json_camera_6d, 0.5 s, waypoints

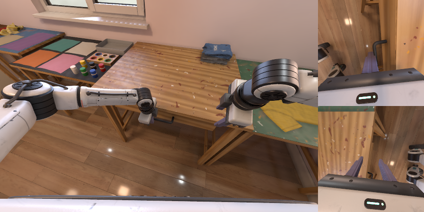R 242 40 461, 10 34 93, -27 91 -31, 61. L -43 88 669, 6 47 88, 27 -86 44, 0. Base. Camera 1304, 0 -64 -77
{"right": {"position": [0.242, 0.040, 0.461], "rotation": [0.959, 0.222, -0.179, -0.269, 0.913, -0.308], "gripper": 0.061}, "left": {"position": [-0.043, 0.088, 0.669], "rotation": [-0.960, -0.214, 0.180, 0.272, -0.857, 0.437], "gripper": 0.000}, "base": [0.000, 0.000, 0.000]}

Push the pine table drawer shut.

{"right": {"position": [0.242, 0.040, 0.461], "rotation": [0.958, 0.222, -0.179, -0.269, 0.913, -0.308], "gripper": 0.061}, "left": {"position": [-0.052, 0.099, 0.648], "rotation": [-0.960, -0.215, 0.179, 0.273, -0.863, 0.426], "gripper": 0.000}, "base": [0.000, 0.000, 0.000]}
